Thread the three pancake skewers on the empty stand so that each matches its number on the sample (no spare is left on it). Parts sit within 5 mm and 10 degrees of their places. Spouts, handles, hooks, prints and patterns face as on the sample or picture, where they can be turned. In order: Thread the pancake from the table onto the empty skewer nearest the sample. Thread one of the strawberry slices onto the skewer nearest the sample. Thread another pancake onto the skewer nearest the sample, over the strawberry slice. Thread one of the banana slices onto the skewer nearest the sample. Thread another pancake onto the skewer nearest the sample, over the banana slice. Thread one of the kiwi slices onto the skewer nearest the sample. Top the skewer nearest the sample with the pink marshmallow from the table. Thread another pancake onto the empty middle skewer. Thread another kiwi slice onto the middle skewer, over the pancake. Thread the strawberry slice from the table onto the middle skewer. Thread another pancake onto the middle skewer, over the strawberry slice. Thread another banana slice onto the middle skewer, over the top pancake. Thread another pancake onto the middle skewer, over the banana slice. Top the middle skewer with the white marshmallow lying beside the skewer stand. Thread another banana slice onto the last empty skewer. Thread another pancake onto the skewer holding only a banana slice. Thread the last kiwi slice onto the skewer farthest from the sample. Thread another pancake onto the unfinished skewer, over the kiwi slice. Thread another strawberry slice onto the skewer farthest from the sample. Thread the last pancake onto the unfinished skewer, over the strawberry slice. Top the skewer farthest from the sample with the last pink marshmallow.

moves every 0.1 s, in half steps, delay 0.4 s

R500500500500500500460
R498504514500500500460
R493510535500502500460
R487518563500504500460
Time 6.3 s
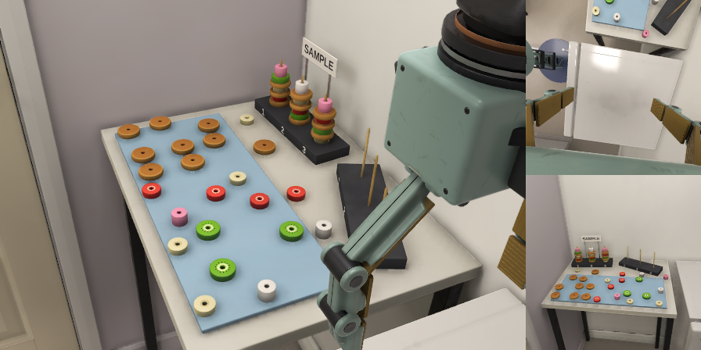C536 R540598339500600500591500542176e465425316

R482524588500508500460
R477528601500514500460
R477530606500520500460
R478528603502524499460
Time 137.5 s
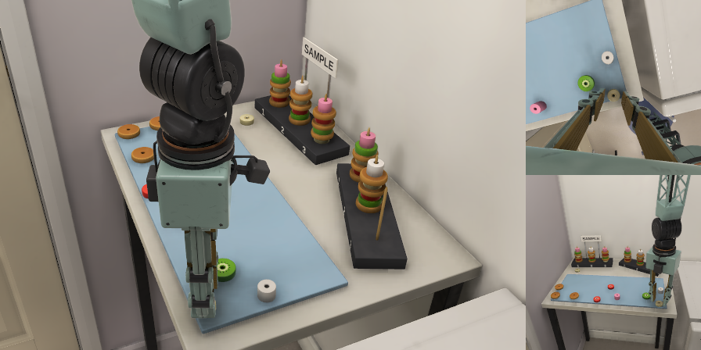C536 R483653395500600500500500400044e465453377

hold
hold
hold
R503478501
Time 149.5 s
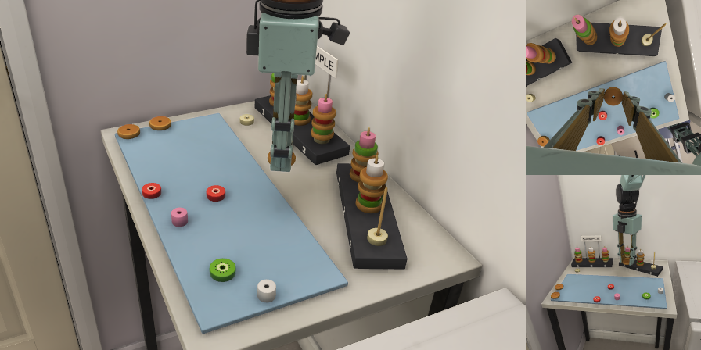C536 R514628452499600501492501400047e462459387

R587490451
R576496455
R555500468
R535500480
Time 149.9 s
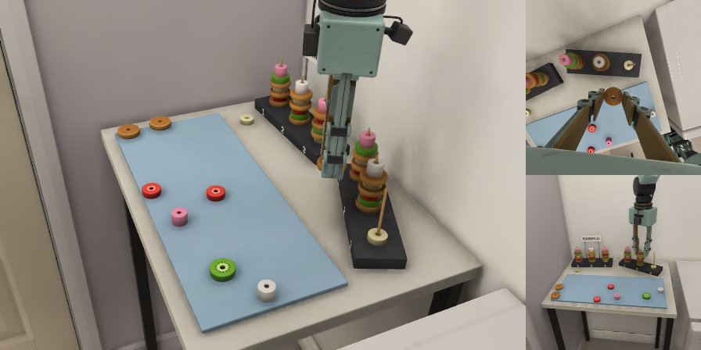C536 R533623440499600501492501400047e472459378

R514500493
R504502498
hold
hold
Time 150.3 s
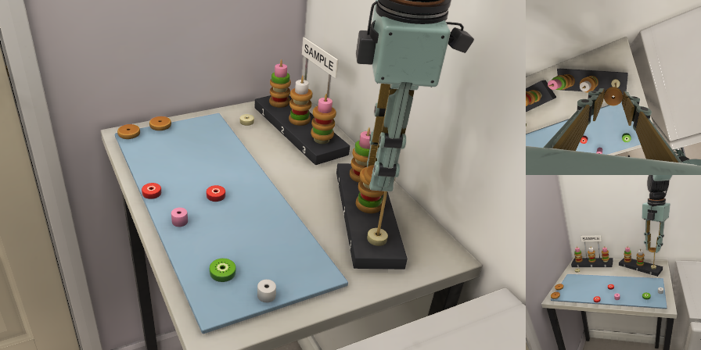C536 R549622431499600501492501400047e481462372

hold
R497510499
R497520499
R500524500
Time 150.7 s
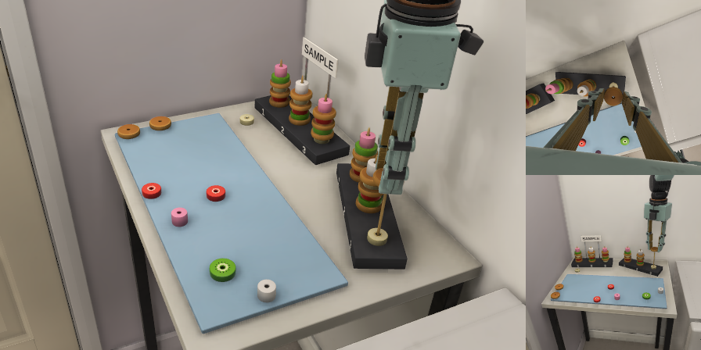C536 R551622430500600500492500400047e482462371

R500518500500500500508
R500510500
hold
hold
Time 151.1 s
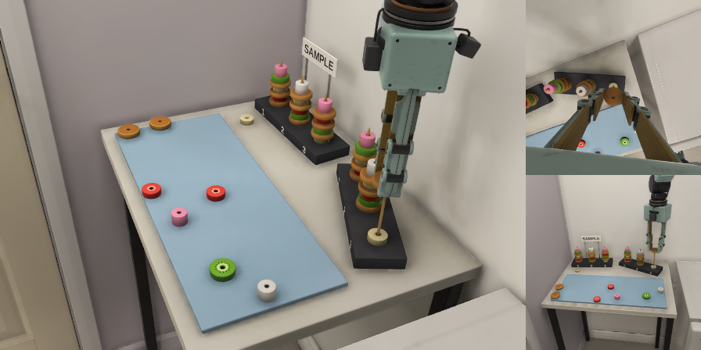C536 R551624430500600500492500400047e482463372

R500496500
R500478500
R502460499500500500473
R503462501
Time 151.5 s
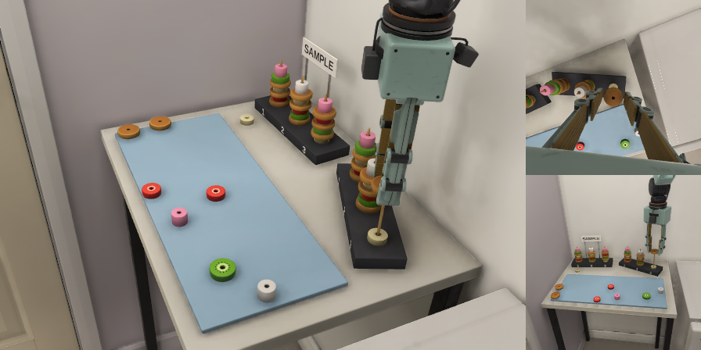C536 R551627430500600500492500400055e483464373

R501482502
R500496500
hold
hold
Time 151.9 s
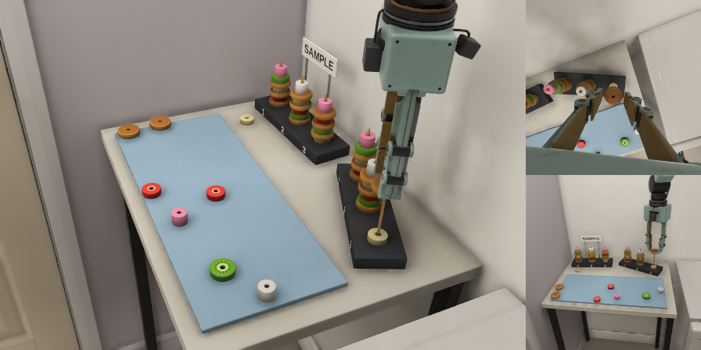C536 R551622430500600500492500400055e481462372

hold
hold
hold
R500518500
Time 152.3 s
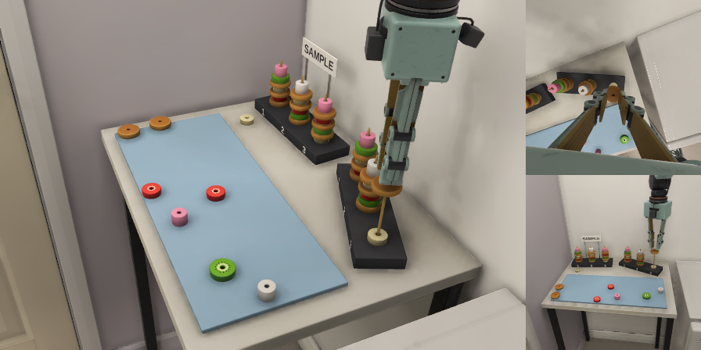C536 R551620430500600500492500400028e481461371

R500540500
R501568502
R500584500
R500594500
R498590501
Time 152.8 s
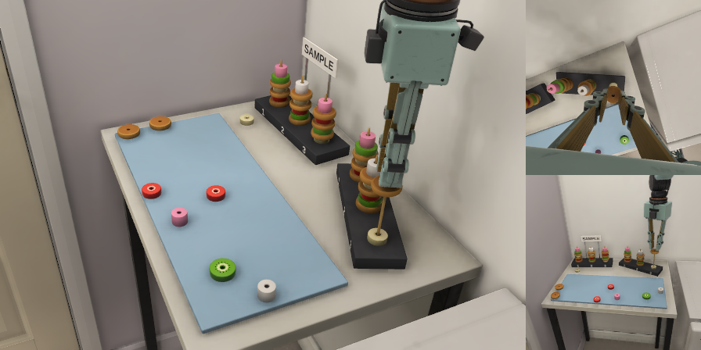C536 R551622430500600500492500400028e481461371

R498566501
R500544500
R500520500
hold
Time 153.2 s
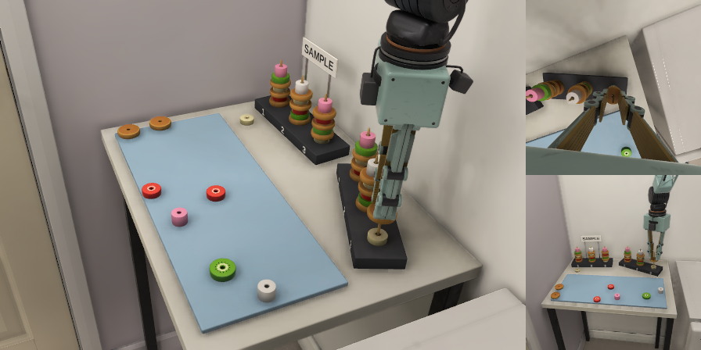C536 R551639430499600500492500400028e486470376

hold
hold
hold
R480490501
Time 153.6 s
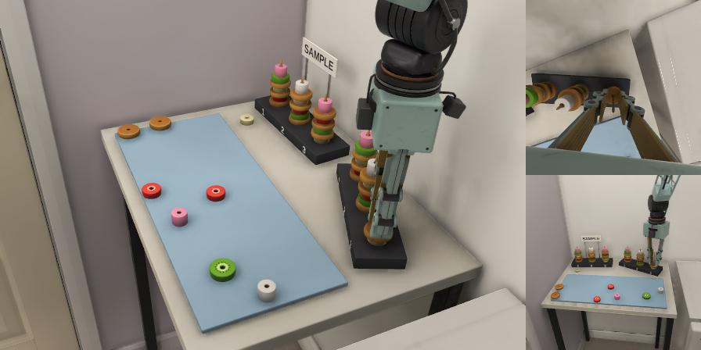C536 R551646430500600500492500400028e489476378

R458482501
R433480496500498500500
R416490489
R402502478498496501500
R398506471498496501525
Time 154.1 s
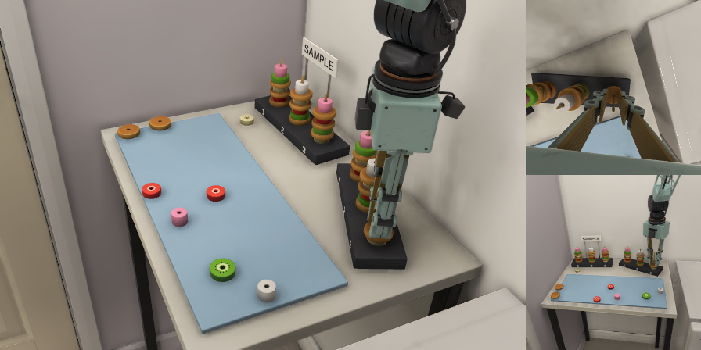C536 R551646430500600500492500400028e488475378

R399508468499496503500
R399508468499496503500
R401508467499496503500
R401510467497496504500
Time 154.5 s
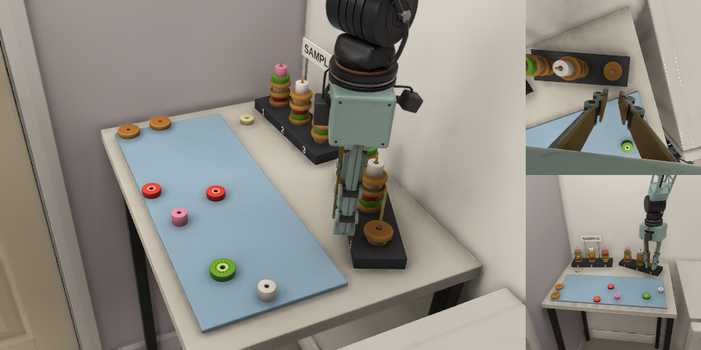C536 R533644427501600500494500400028e479466378

R403510468497496504500
R407508471497496504500
R422506474497496504500
R444506481
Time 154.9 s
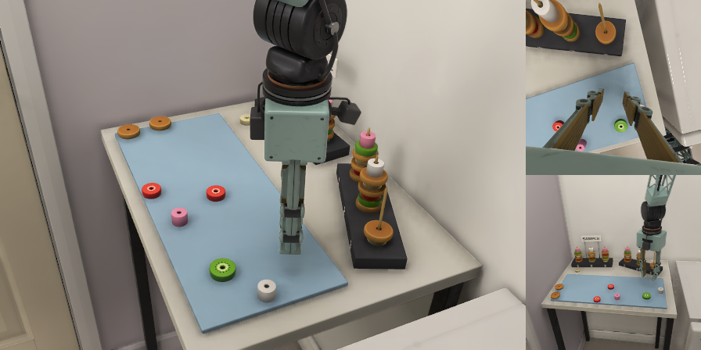C536 R511646421502600501496501400053e470458379

R470504490
R487502497
hold
hold
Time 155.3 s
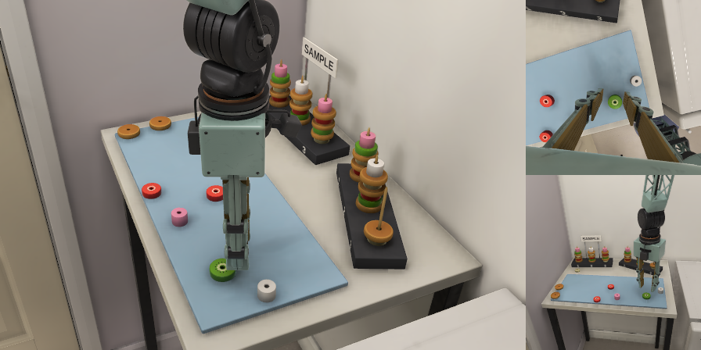C536 R492647414502600501499501400053e462453381

hold
R500514500
R500528500
R500536500
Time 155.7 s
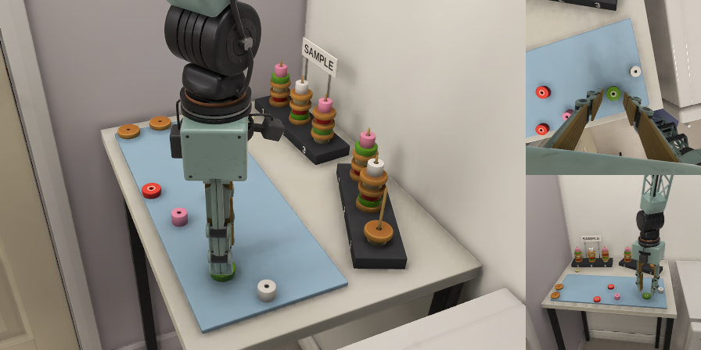C536 R488648413501600500500500400053e460453381

R500532500500500500488
R500520500
R500508500
hold
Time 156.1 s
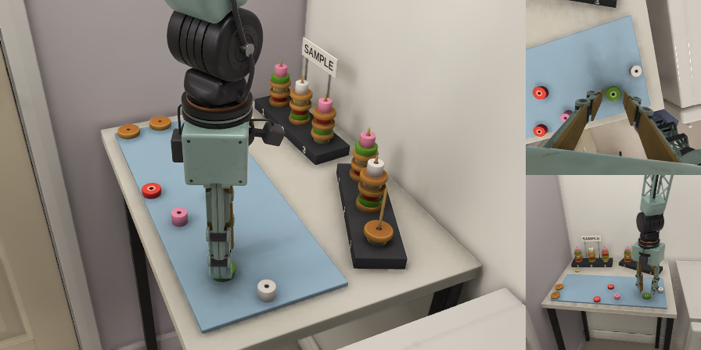C536 R488651413500600500500500400053e462455383

R500500500
hold
hold
hold
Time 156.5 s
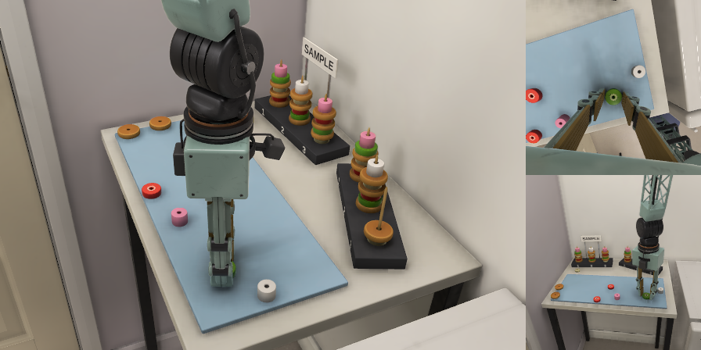C536 R488655413500600499500499400041e464459385

hold
R503478501
R510454502
R536436509
R564438517
R588444523
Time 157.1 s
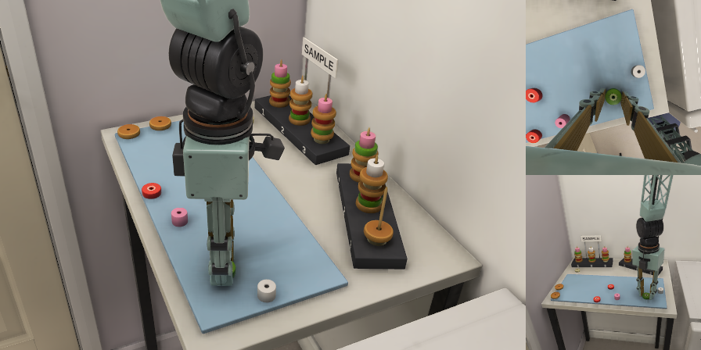C536 R488655413500600500500500400041e464459385

R598448525
R598452526
R598454526
R598454525
